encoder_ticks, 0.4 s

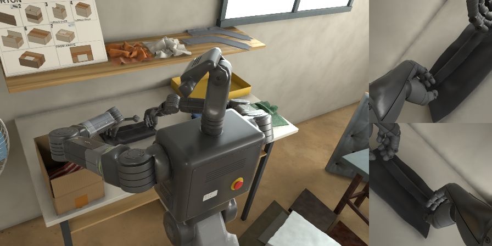R joints 63 34 -77 84 43 -50 45, 586 -118 829, 3 8 -100, 97 26 5, 14, tips 15 32 125, 21 61 125, 4 61 125, -13 62 122, -28 64 109. L joints 75 25 -95 80 40 -52 58, 598 78 829, 7 5 -100, -97 25 -5, 14, tips 15 -32 125, 21 -61 125, 4 -62 125, -12 -62 122, -28 -64 110. Torso joints 309. Base. Camera -520 478 1805, 65 -47 -60, -52 -85 10
2767,2430,1169,3004,2534,1475,2563,14,15,32,125,21,61,125,4,61,125,-13,62,122,-28,64,109,2897,2332,973,2953,2502,1455,2705,14,15,-32,125,21,-61,125,4,-62,125,-12,-62,122,-28,-64,110,309,0,0,2048

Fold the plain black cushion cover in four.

2754,2424,1168,2988,2524,1491,2561,14,15,32,125,21,62,126,4,61,125,-13,62,122,-28,64,109,2886,2326,965,2937,2491,1470,2712,14,15,-33,124,21,-61,125,4,-62,125,-12,-62,122,-28,-64,110,309,0,0,2048
